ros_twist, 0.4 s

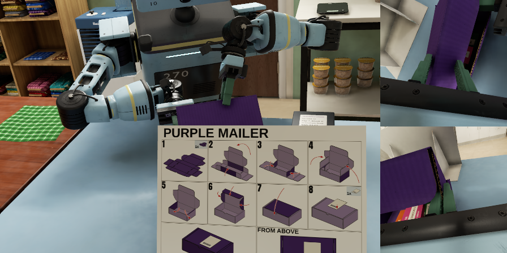R 564 -103 116, 99 -5 -12, -5 -100 -2, 2. L 554 34 174, 49 -34 -80, -85 0 -52, 44. Base. Camera 1641 -196 695, -88 10 -47, 17 98 -10

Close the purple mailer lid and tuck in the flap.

right_twist: {linear: {x: 0.000, y: 0.000, z: 0.000}, angular: {x: 0.00, y: 0.00, z: 0.00}}
right_gripper: {position: 0.000}
left_twist: {linear: {x: 0.001, y: 0.000, z: 0.004}, angular: {x: 0.01, y: 0.35, z: 0.00}}
left_gripper: {position: 0.060}
cmd_vel: {linear: {x: 0.000, y: 0.000}, angular: {z: 0.000}}
